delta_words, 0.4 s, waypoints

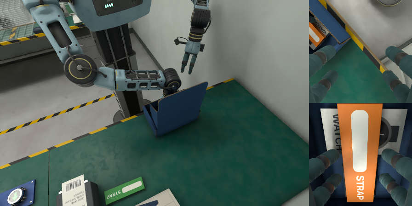R 43 616 412, 0 100 0, 42 0 -91, 52, tips 19 -34 131, 19 34 131, -19 34 131, -19 -34 131. L 146 492 598, -14 96 -23, 33 26 91, 61, tips 19 39 131, 19 -39 131, -19 -39 131, -19 39 131. Base. Camera 659, -4 79 61, 100 5 0

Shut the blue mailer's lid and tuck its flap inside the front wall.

R left 6 up 70 away 12 tipnear 2 ccw 22 tipright 6 close 15t500503501i500497500m500497500r500503500 L left 14 up 13 near 19 tipaway 0 close 10t500495500i500505500m500505500r500495500 B500500500
